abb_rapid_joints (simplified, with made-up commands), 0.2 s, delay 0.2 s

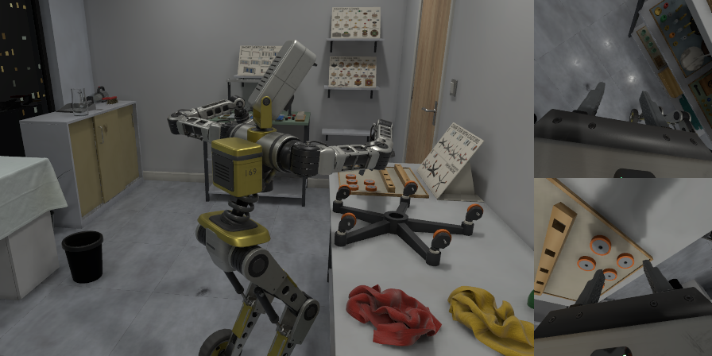R joints 85 12 -72 53 -90 88 121, 579 -32 114, 0 33 -94, -99 -15 -6, 68. L joints 84 111 -67 121 -84 82 12, 316 468 182, 37 0 -93, 0 -100 0, 62. Torso joints 314. Base. Camera -799 -1153 634, 57 76 -31, 80 -60 0
T_ROB_R: MoveAbsJ [84.5,11.7,-71.8,52.8,-90.1,87.7,120.7], v10, fine, tool0;
T_ROB_R: g_MoveTo 67.7;
T_ROB_L: MoveAbsJ [84.3,111.1,-67.4,121.3,-83.5,82.2,12.0], v10, fine, tool0;
T_ROB_L: g_MoveTo 61.6;
Set_torso [313.8];
Set_base [0.0,0.0,0.0];

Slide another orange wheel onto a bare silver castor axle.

T_ROB_R: MoveAbsJ [77.4,9.3,-69.3,51.4,-88.1,78.1,126.5], v150, fine, tool0;
